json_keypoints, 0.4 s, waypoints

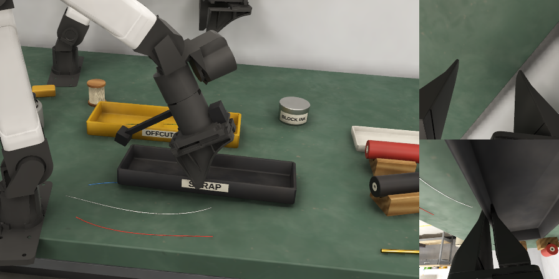R 336 -248 878, 45 -17 -88, 23 97 -7, 6. L 399 293 962, -3 -4 -100, -11 99 -4, 75. Camera 247 -1026 1389, 12 87 -48, 99 -11 5
{"right": {"points": [282.1, -228.3, 983.7, 332.8, -260.6, 879.0, 338.7, -235.8, 877.4]}, "left": {"points": [401.9, 297.9, 1081.9, 393.4, 340.2, 960.2, 403.7, 245.8, 963.8]}}

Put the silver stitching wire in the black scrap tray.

{"right": {"points": [284.3, -226.5, 979.7, 332.9, -267.6, 875.6, 343.0, -225.3, 872.8]}, "left": {"points": [401.9, 297.9, 1081.9, 393.4, 340.2, 960.2, 403.6, 245.8, 963.8]}}
